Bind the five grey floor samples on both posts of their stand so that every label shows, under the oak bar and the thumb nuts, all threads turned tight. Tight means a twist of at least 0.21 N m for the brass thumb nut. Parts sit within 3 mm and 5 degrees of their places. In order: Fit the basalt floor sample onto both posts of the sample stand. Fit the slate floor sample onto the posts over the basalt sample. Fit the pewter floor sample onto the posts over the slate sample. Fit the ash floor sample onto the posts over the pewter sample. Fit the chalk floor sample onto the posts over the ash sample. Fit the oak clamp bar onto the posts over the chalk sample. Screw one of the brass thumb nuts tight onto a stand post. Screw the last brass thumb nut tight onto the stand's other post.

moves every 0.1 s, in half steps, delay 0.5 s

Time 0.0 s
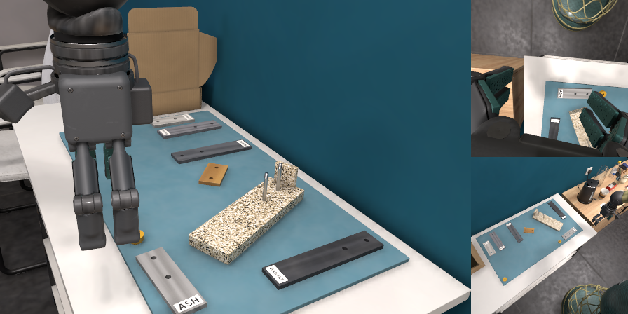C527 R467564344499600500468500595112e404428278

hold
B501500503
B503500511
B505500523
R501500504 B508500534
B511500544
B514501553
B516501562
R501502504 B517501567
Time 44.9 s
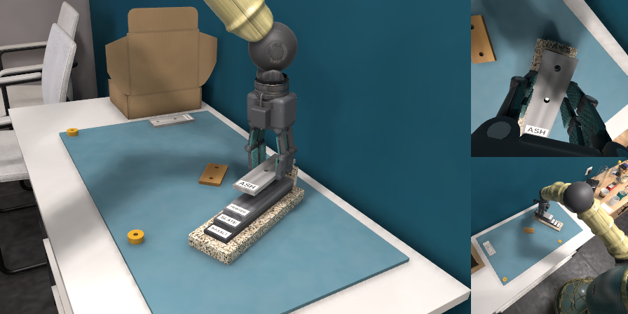C527 R518602446506600501582496443049e428462429

hold
hold
R500512500498500506500
R502526501497500510500
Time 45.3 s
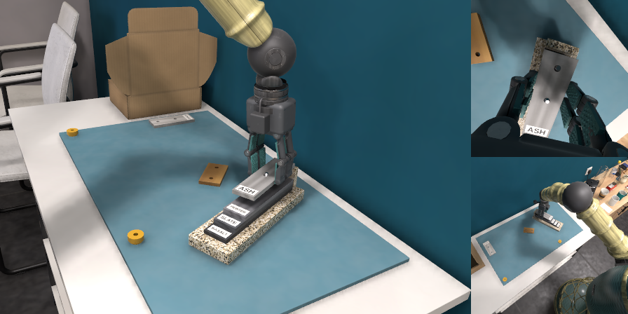C527 R518605446506600501582495442049e429463430

R502530501499500510500
R500522500500500506517
R499508497
hold
hold
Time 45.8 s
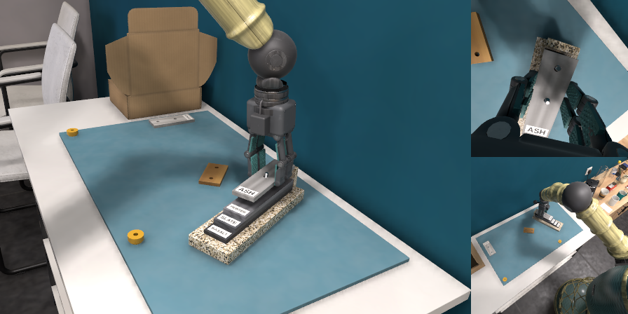C527 R518606446505600501582497443049e430464430

hold
hold
hold
R499486502
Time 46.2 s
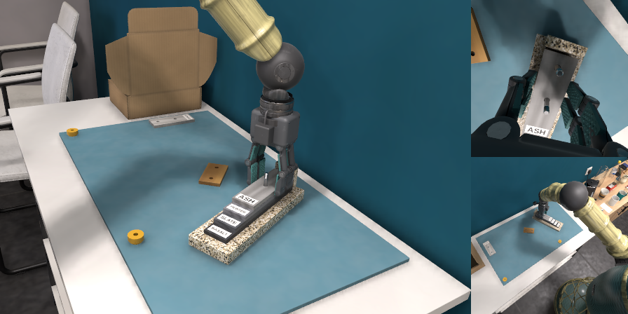C527 R519611446500600500582500443061e435468431

R499470502
R493450508
R484438522
R465448554500498500500
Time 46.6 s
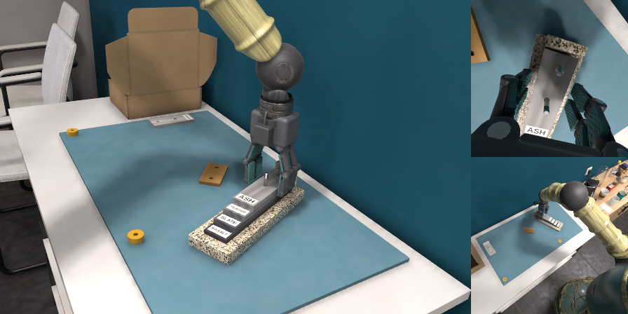C527 R519611446500600500582500443067e435468431

R449468584500492500500
R440490600498468499500
R439502602498442499500
R437510602500424500500
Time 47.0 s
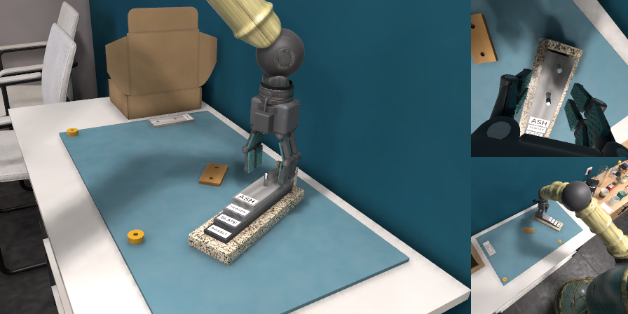C527 R518603447500600500582500443067e432465430

R437516602499414502500
R439518602499410502500
R439518602502410501500
R439516602502412501500
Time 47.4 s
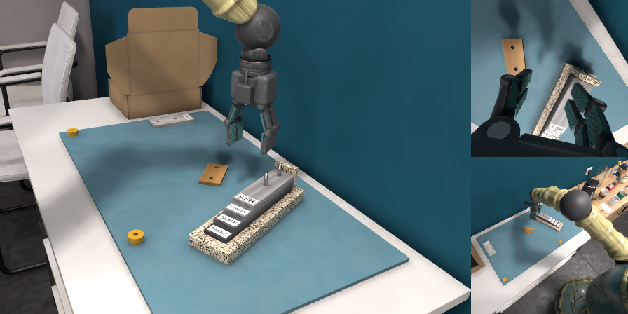C527 R507597465500600499591499458067e419464434

R439516602500412500500
R437518602499410502500
R437520602499410502500
R439516602502412501500
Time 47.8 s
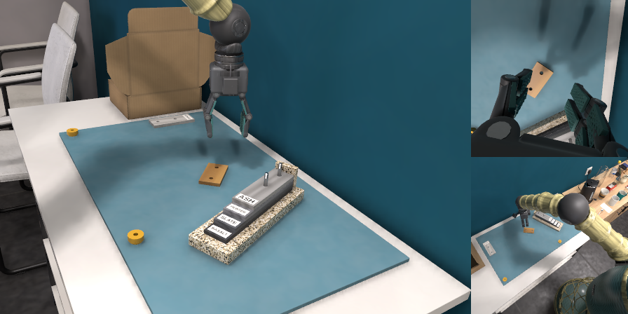C527 R494601488500600499598500521067e417465436

R439518602502412501500
R440518600500412500500
R440520598499414502500
R442520595499418502500
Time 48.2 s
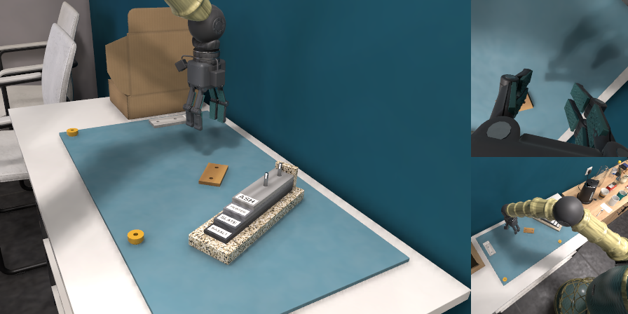C527 R480604510500600499562501578067e418470439

R445522591502426501500
R450522581502448501500
R460522565502470501500
R473520544502486501500
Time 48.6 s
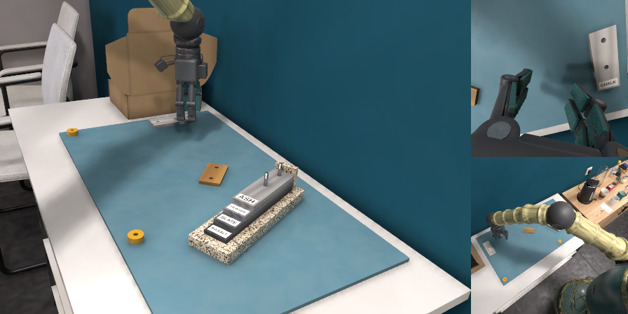C527 R467608533501600499499501600067e421480444

R484518524
R492510510
hold
hold
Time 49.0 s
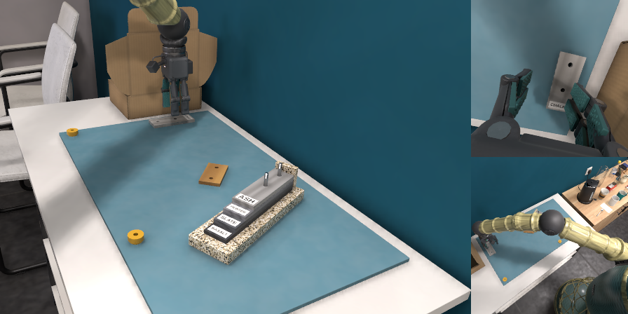C527 R455613551500600499453501588067e422494451

hold
R497514497
R495528496
R496534499
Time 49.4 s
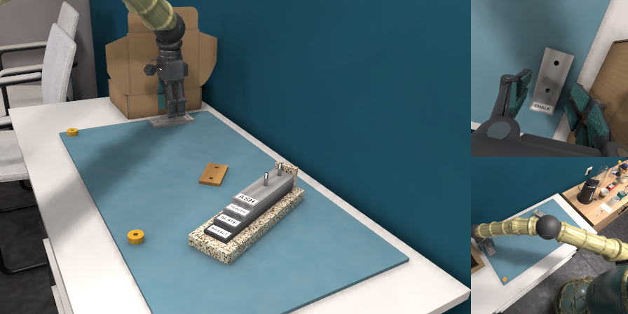C527 R453616556500600500450500587067e421502455

R498528499
R498518499
R500506500
hold
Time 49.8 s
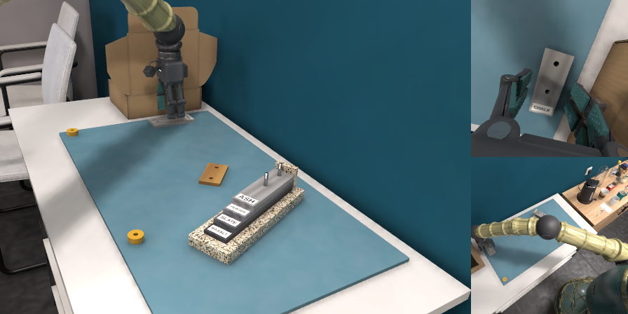C527 R452618556500600500450500587066e421502455

R501498498500500500471
hold
hold
hold
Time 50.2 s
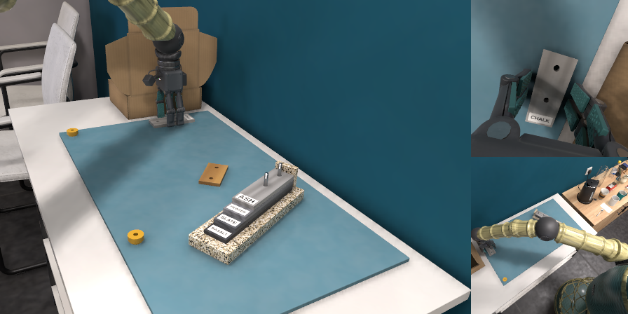C527 R452623556500600500450500587067e421506456

hold
hold
R500484500
R501468496501496498500
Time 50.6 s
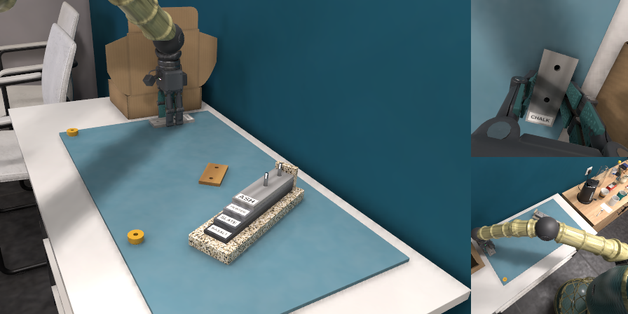C527 R452623556500600500450500587049e421505456

R511446480501486498500
R521436461498472499500
R536444442498450499500
R545466426498430499500
R549482421496422499500
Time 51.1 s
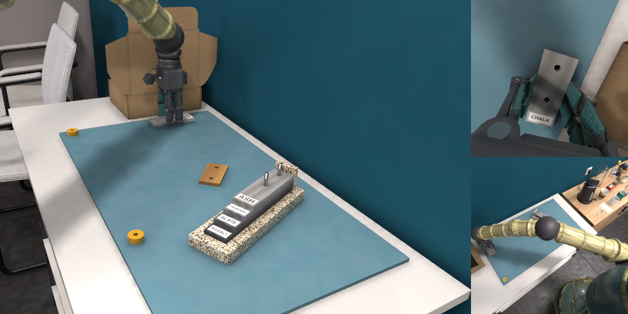C527 R452621556500600500450500587049e421505455

R547486421496422499500
R547488421496422499500
R547488421496420499500
R546488423496420499500
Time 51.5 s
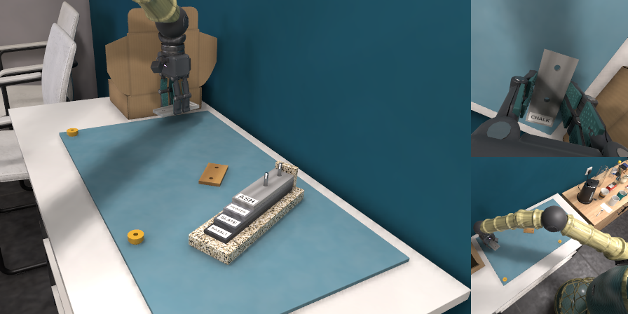C527 R458610546501600501427500568049e424491449

R546488423496422499500
R546488423496422499500
R547488421496422499500e578480422
R547488421496420499500e579486419
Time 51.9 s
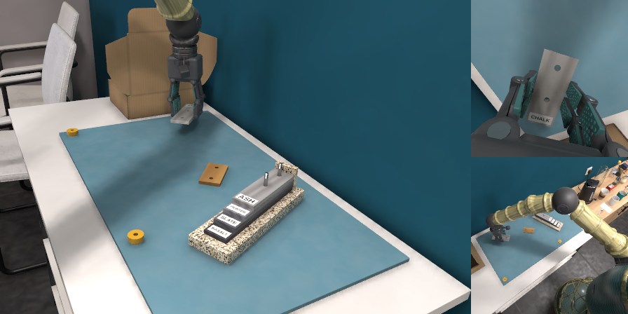C527 R468607528503600501401502514049e439478436

R548488423496420499500e574488417
R546490423494422498500e572494416
R546488423495422496500
R547488421495422496500
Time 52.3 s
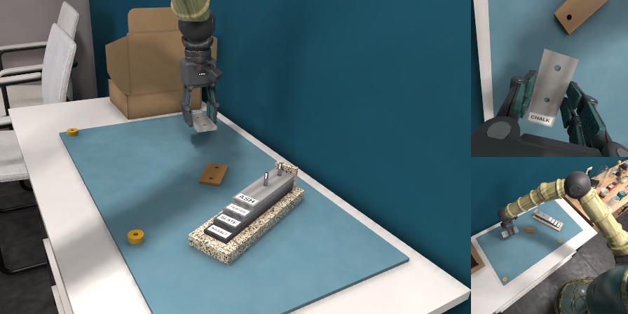C527 R479604511504600501411504455049e454471421

R546488423496422499500
R546488423494422498500
R546488423494420498500
R546488423494420498500
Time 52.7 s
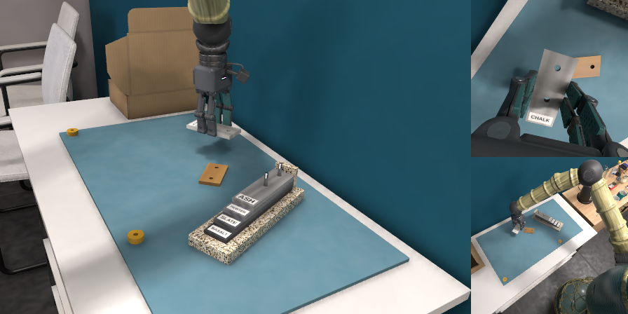C527 R489602494505600501452503412049e471469403

R546490423494422498500e554528398
R547488421494422498500e551532395
R548488419494426498500e542532396
R546492423494442498500e533528406
